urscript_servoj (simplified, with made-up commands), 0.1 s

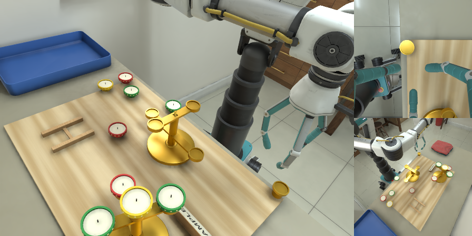R joints 88 -8 -88 78 -95 91 -54, 403 242 147, 0 0 -100, 76 -65 0, 50, tips 0 -32 200, 27 16 199, -27 16 199. Torso joints 352. Base. Camera 876 246 572, -63 -39 -67, -61 79 11
servoj([1.5353, -0.1422, -1.5442, 1.3561, -1.6546, 1.5885, -0.9412])
rq_move(182)
set_thumb([0.000, -0.032, 0.200])
set_index([0.027, 0.016, 0.199])
set_middle([-0.027, 0.016, 0.199])
set_torso([0.352])
set_base([0.000, 0.000, 0.0000])

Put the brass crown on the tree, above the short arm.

servoj([1.4716, -0.2386, -1.6062, 1.2348, -1.6988, 1.5201, -1.1816])
rq_move(181)
set_thumb([0.000, -0.031, 0.199])
set_middle([-0.026, 0.016, 0.199])
set_base([0.000, 0.000, -0.0001])
